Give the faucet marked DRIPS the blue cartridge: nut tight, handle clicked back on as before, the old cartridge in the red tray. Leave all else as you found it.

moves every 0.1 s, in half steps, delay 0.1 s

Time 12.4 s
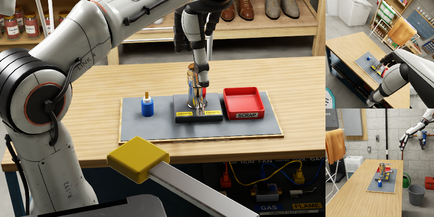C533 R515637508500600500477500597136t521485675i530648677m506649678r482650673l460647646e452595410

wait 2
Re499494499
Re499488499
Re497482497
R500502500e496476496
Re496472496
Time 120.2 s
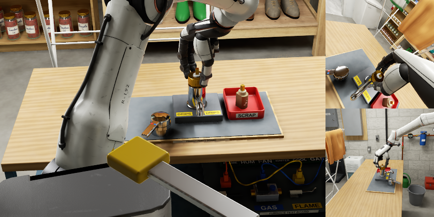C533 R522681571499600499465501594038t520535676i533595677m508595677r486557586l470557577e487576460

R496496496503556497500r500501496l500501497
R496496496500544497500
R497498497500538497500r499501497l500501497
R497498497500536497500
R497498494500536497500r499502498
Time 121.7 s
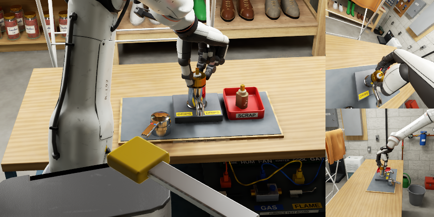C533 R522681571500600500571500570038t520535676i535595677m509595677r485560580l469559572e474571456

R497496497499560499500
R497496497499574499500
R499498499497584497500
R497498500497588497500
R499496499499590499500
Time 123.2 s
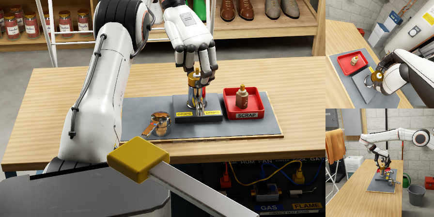C533 R521682571500600500548500412038t522536676i534596678m508595678r486561579l469559572e479610497

Rt503534490i498481495m500483494
R499496499500498500500t501514497i499492498m500493498
R500496497500496500500t500499500i500501500m500501500
R501496499500490500500t500499500
R501496499500474500500t500499500i500502500m500502500
R500496497500456500500t500499500i500502500m500502500
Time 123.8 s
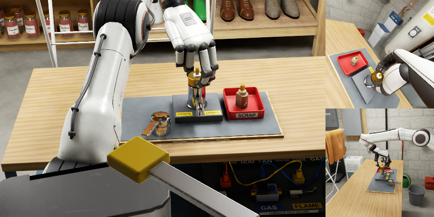C533 R522681571500600499552499415043t522533676i534597678m508597678r486561579l469559572e478607495

R498496496501440501500t500496500i500504500m500504500r500500501l500500501
R497498497501430501500t500494500i500506500m500507500r500496504l500499502
R497496497500422500500t500496500m500505500r500497509l501497508
R497496497501416499500t500499500r500499506l501498505
R498496496503414500500r500500504l502497505
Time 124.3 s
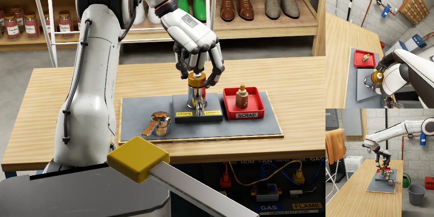C533 R522682571499600498593500462055t522527677i534604678m508604678r486557586l469557577e473586479

R498496496503412500500r500500503l501498504
R500496497503412500500
R500496497503414500500r500500503
R498496496503422500500r500500503l500500502
R498496496503428500500r500500503
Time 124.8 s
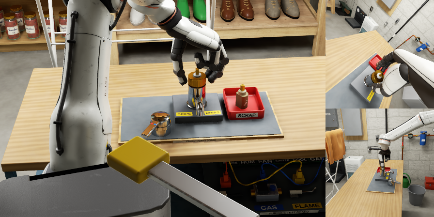C533 R521682571500600498591501542055t522528677i534604678m508604678r486557591l470554582e473573460

R500498497503438500500r500500503l500501502
R501498499501452501500
R501496499501462501500
R503496497501466501500
R501496496501468501500
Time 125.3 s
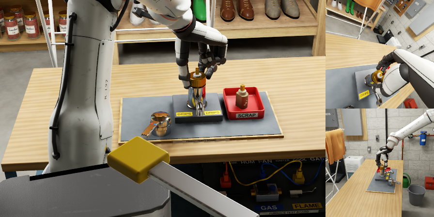C533 R521681571501600499560501580055t522528677i534604678m508604678r486557594l469555585e475571454

R500498497501468501500
R501498499501468501500
R501498499501466501500
R501498499501466501500
R500498497501468501500
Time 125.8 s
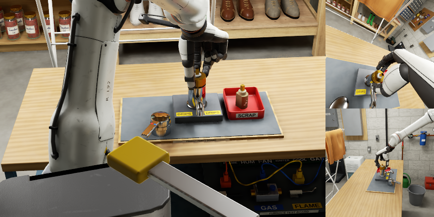C533 R521681571501600499532500595055t522528677i534604678m508604678r486557594l469555585e478571454

R500498497501468501500
R501498499501466501500
R501498499500466503500
R499498499500460503500
R499498499500450503500
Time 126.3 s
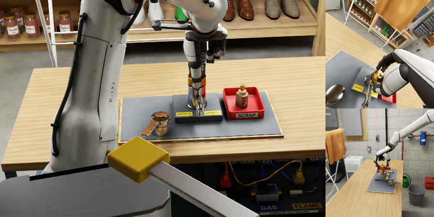C533 R521681571501600500501500600055t522528677i534604678m508604678r486557594l469555585e482573456

R500498500500442503500
R501498499500438503500
R500498497500428503500
R500500497500418503500
R500500500500414503500
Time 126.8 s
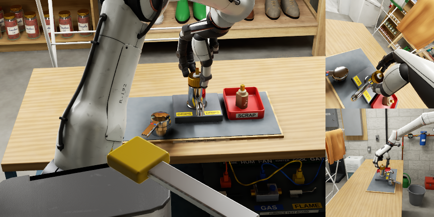C533 R521681571502600501443500582055t522528677i534604678m508604678r486557594l469555585e493582466

R501500499497414503500
R500500497497416503500
R500500497497426503500
R500500497496436502500
R499500499496454502500
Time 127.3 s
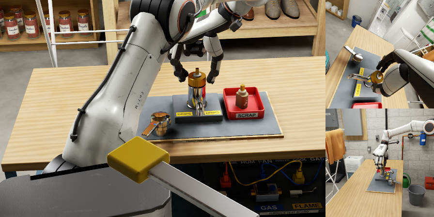C533 R522681571500600502402500520055t522528677i534604678m508604678r486557594l469555585e502602483

R497500497496472502500
hold
R498500496497498500500
hold
hold
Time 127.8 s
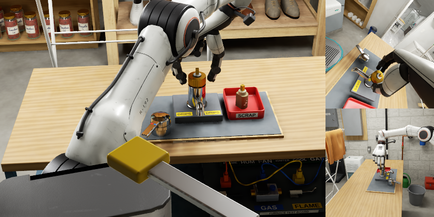C533 R521681571500600501400500502054t522528677i534604678m508604678r486557594l469555585e503608487

Rt500503500i500496500m501496500
Rt500505500i500495500m501494500
Ri500495500
R499496499500502500500t499504500i500495500m500494500
R499496499500506500500t499499500i500495500m500494500
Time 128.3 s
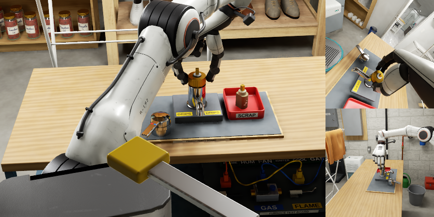C533 R521681571500600500400500502045t522532677i534599678m509598678r486557594l469555585e503608487

R497498497500512500500i500495500m500494500
R498498496501528499500t501508498i499497499m499496498r500500499
R501498496501548499500t502526494i498491497m499490495r500500496l501501497
R501498496501564499500t504540488i498484495m499484493l501501496
R500496497501576499500t505542486i498481494m499481492r500500496
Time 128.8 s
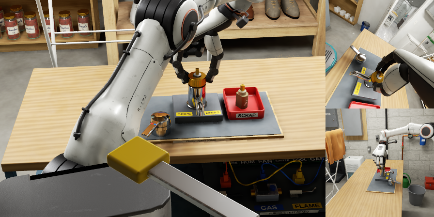C533 R521682571500600500404500529040t521534676i533596678m509596678r486557592l470556583e500597479

R497496497501584499500i497480494m499480492r500500496l501501496
R497496497503588500500m499479492r500500496
R497496497504586498500r500501496l501501497
R496496496503578497500t504541486m500480492r500501496l500501497
R496496496503572497500
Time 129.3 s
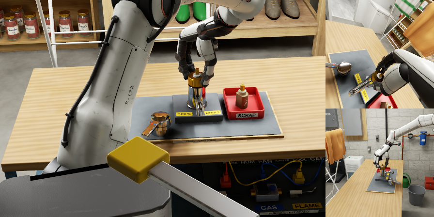C533 R522682571499600499453500588039t522535676i533595677m508595678r486558586l470557577e490578462

R497498497503566497500r499501496l500501497
R497496497501556496500
R496498496500544497500r499501497l500501497
R496498496500538497500
R497498497500536497500r500502498
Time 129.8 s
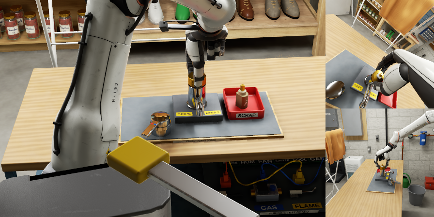C533 R522681571500600500504500600039t522535676i533596678m508595678r486559581l469559573e481572455

R497498497499536499500
R497498497499536499500
R496498496500534497500
R496498496500532497500
R497498497499534499500
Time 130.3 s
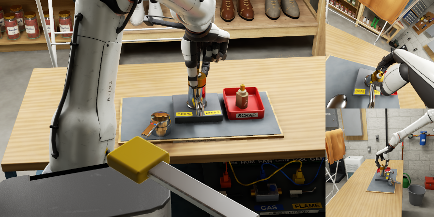C533 R522681571500600500536500593039t521535676i533596678m508595678r486560580l469559572e477571453

R497498497499534499500
R497498497499532499500
R497498497499534499500
R497498497499542499500
R497498497499550499500
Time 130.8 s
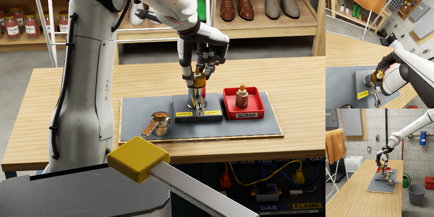C533 R522681571500600500564500577039t522535676i533596678m509595678r486560580l469559572e474571455

R497498497499556499500
R497498497499562499500
R499498499499572499500t503540486r500501499
R499498499497586497500
R499496499497592497500
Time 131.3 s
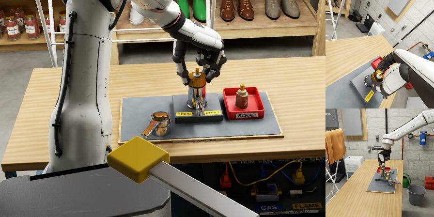C533 R522682571499600501594500535039t522535676i533595678m509595678r486560579l469559572e472574462

R499496499499592499500
R499496499497588500500
R499496499497586500500
R499496499497580500500
R499496499499576501500
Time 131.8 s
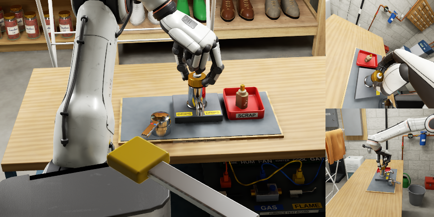C533 R521682571500600500585500447039t522535676i533596678m509595678r486561579l469559572e474595487

R501496499499570501500
R499496499499552501500
R499496499500536500500
R499498499500520500500
hold
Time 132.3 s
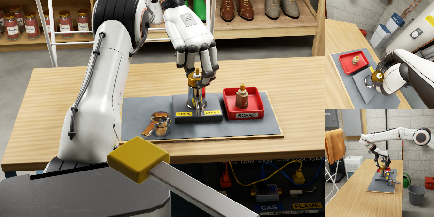C533 R521682571500600500548500412039t521535676i533596678m509595678r486561579l469559572e479611497

hold
R499496499t502533491i498484496m500483494
R499496499500498500500t501513498i499494499m500493498
R499496499500496500500t500499500i500501500m500501500
R497496497500490500500
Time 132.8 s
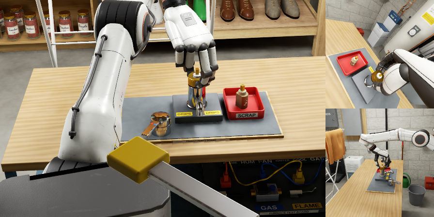C533 R521682571500600499548500412041t521534676i534597678m509597679r486561579l469559572e479611497

R497496497500474500500t500498499i500501499m500501499
R500496497500456500500t500498500i500501500m500502500
R500496497500440500500t500495500i500504500m500505500r500499501l500499501
R497498497501428501500t500495500i500507500m500507500r500498506l500498505
R497498497503422500500t500497500i500504500m500505499r500498505
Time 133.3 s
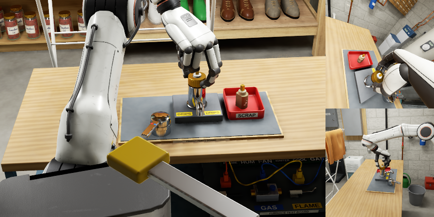C533 R522682571499600499577500437049t521530676i534601678m509601678r486560580l469559573e476600491

R498496496501418499500i500502500r500498509l501498508
R498496496501414499500l501499505
R498496496503410500500r499500505l500501504
R498496496503408500500r500500503l500500502
R500496497503412500500r500500503l501499503
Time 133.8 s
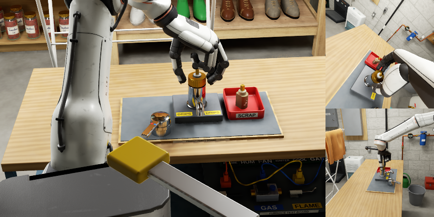C533 R521682571500600499599500512055t521528676i534604678m509605677r486558590l469557582e472579471

R500496497503422500500
R501498496501428501500r500499502
R501498496501438501500
R501496496503452500500r500500501
R500496497504466501500
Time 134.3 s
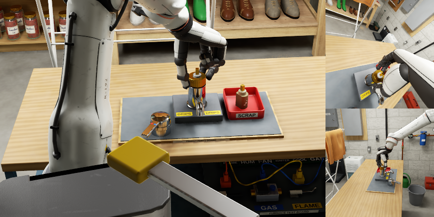C533 R521682571501600499566500575055t521528676i534604678m509605677r486557594l470556584e474571455

R500498497501468501500
R503498497501468501500
R503498497501468501500
R503498497501466501500
R501498499501466501500
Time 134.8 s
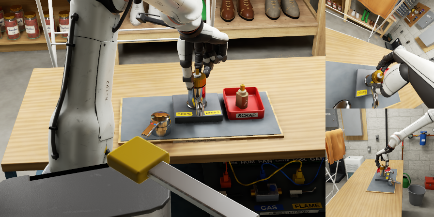C533 R521682571501600499543500590055t521528676i534604678m509605677r486557594l470556584e476570453

R501498499501468501500
R500498497500468503500
R500498497500468503500
R500498500501466501500
R500498500501466501500
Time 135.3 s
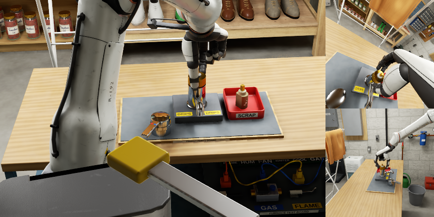C533 R521682571501600500510500599055t521528676i534604678m509605677r486557594l470556584e481572455

R499498499500462503500
R500498497500450503500
R501498499501442501500
R501498499501440501500
R499498499500428503500
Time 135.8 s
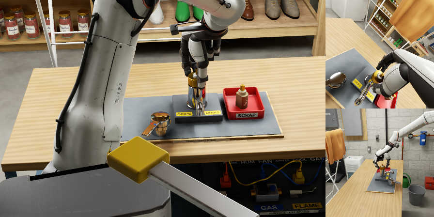C533 R521681571502600501463500593055t521528676i534604678m509605677r486557594l470556584e488577460

R500500497499418504500
R501500499497412503500
R501500499499412501500
R500500497497416503500
R500500497497424503500
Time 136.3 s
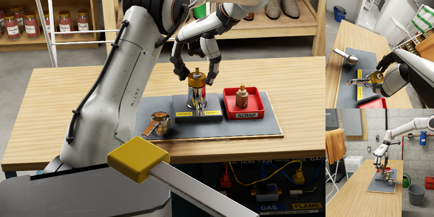C533 R521681571501600502407500538055t521528676i534604678m509605677r486557594l470556584e499594477

R500500497496438502500
R497500497496456502500
R497500497496474502500
R500498497497488500500
hold
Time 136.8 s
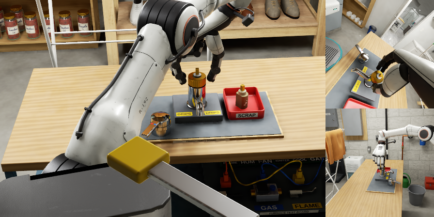C533 R521681571500600501400500502055t521528676i534604678m509605677r486557594l470556584e502607486

hold
hold
Rt500504500i500496500m500496500
hold
Rt500504500i500496500
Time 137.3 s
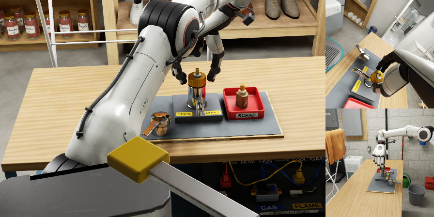C533 R521681571500600501400500502049t521531676i534601678m509602677r486557594l470556584e502608487

R498498496500502500500t500503500i500496500m500496500
R498498496500506500500t500498500i500496500
R497498497500512500500i500496500m500496500
R497498497500528500500i500496500m500496500
R500498497500548500500i500501500
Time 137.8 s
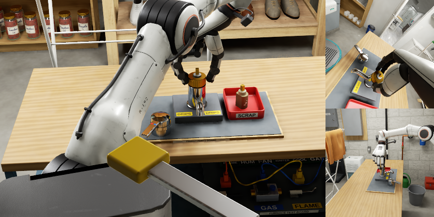C533 R521682571500600500401500514045t521530676i534596678m509596677r486557594l470556584e502604484

R500496497501564499500m500496500
R500496497503576500500t501507499i499496499m500498499r500500499
R498496496504582498500t502523495i498487497m500490496r500500496l500500497
R500496494503584497500t503537490i498481495m500484494l501500496
R498496496503586497500t504540488i498481494m499482493r500500496l501501496
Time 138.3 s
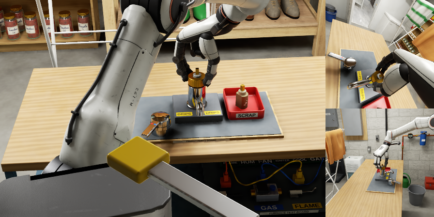C533 R521682571500600499434501575039t521534676i533594677m509595677r486557591l470556582e494584468

R498496496503578497500i498480494m499480493r500500496l501501496
R498496496503572497500i497480494r500500496
R498496496503568497500r500501496l500501497
R498496496503554497500t505539487r499501496l500501497
R498498496500542497500
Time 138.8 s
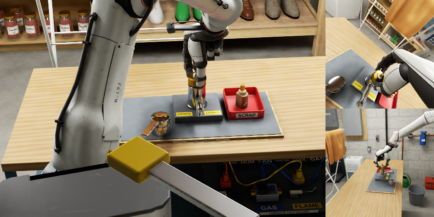C533 R521682571500600500493500600038t521535676i534594678m508595678r486558585l470558576e484574457

R498498496500538497500i497479494m499480492r499501496l500501497
R498498496500534497500
R498498496499534499500
R498498496499536499500t505538488r500502498l500501498
R497498494500534497500
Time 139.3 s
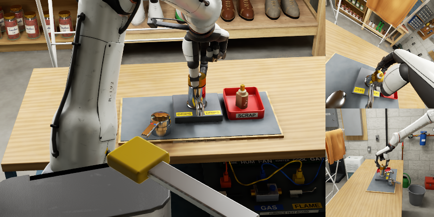C533 R521682571500600500523500597038t521535676i534594678m508595678r486558581l469559573e480571454

R497498494499532499500
R498498496499532499500
R498498496499534499500
R497498494499534499500
R498498496497532497500
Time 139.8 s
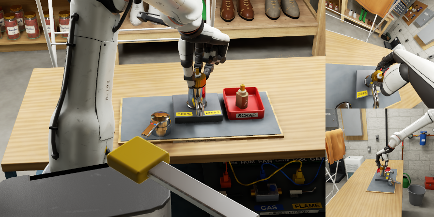C533 R521682571499600501555500584038t521535676i534595678m508595678r486560580l469559572e476570454

R498498496497538497500
R498498496499550499500
R498498496499556499500
R497498497499558499500
R497498497497570497500
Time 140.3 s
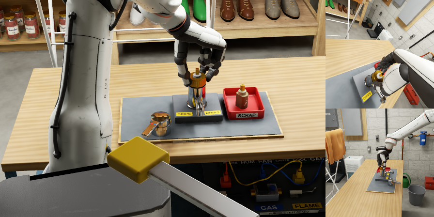C533 R521682571500600501586500550038t522535676i534595678m508595678r486560580l469559572e473573459

R498498496496584499500
R497498497497592500500
R497498497497592500500
R497496497497592500500
R499496499497588500500
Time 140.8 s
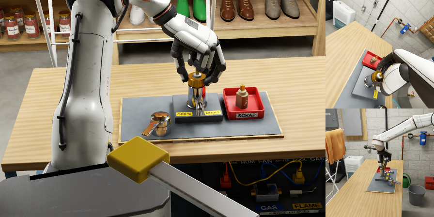C533 R521682571500600501598500479038t522535676i534595678m508595678r486560580l469559572e472582474

R499498499497586500500t503538488i496477493m500480492r500501499
R499496499497578500500
R499496499499572501500
R497498497499554501500
R496498499499536501500
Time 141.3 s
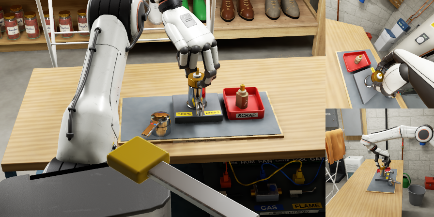C533 R522682571500600500555500417038t522535676i533595678m508595678r486561579l469559572e478607495

R496498499500520503500
R496498499501508501500
hold
hold
R499498499500500500500
hold
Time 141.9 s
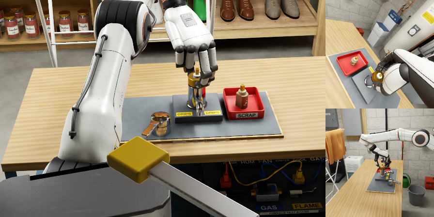C533 R522682571500600500547500412038t522535676i533595678m508595678r486561579l469559572e480611497

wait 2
R497498497500498500500t502527493i498484496m500486495
R496496499t500508499i499495499m500496499
R496496499499496501500t500499500i500501500m500501500
R499498499499490501500t500499500i500501500m500501500
R499498499500474500500t500498500i500501500m500501500
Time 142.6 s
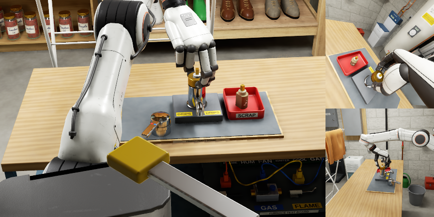C533 R521682571500600499550499413042t522533676i534597679m508597678r486561579l469559572e479610497

R497496497500456500500i500502500m500502500
R497496497501438501500t499495499i500507499m500506499r500499502l500499502
R500496497503428500500t499495500i500508499m501508499r500499505l501498505
R498496496503422500500t499497500i500505499m501505499r500498505l502496506
R497496497501418499500i500501500m501502500r500498509l501498507
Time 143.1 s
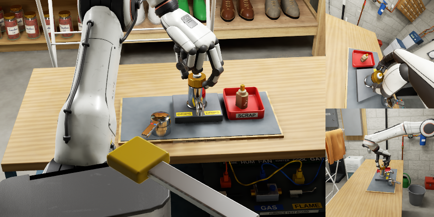C533 R521682571499600499589500455056t521528676i534605678m509605677r486559584l469557576e473590483

R499496499501414499500t500501500r500499506
R500496497503410500500r499500505l500500504
R501496496503408500500r500500503
R498496496503412500500r500500503l501500502
R497496497503420500500l501500502
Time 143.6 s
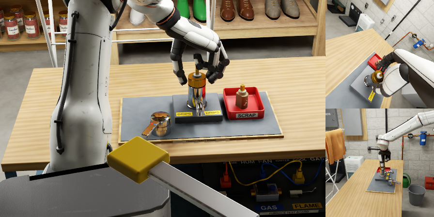C533 R521682571500600499596500528055t521528676i534604678m509605677r486558591l469556582e472577467

R500498497503426500500r500499502l501500502
R501498496501438501500
R501496496501454501500
R503496497503464500500
R501498499501466501500
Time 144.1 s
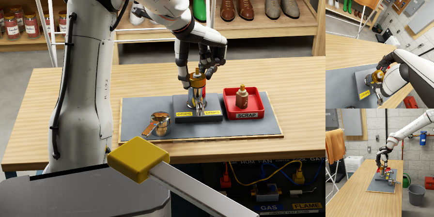C533 R521682571501600499562500578055t521528676i534604678m509605677r486557594l470556584e475571455

R501498499501466501500
R503496497501468501500
R501496496501468501500
R500498497501468501500
R501498499501468501500
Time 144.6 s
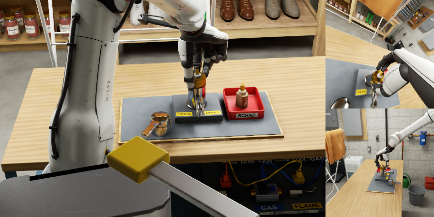C533 R521682571501600499537500593055t521528676i534604678m509605677r486557594l470556584e477571454

R501498499501468501500
R501498499501468501500
R500498500501466501500
R500498497500466503500
R500498497500460503500
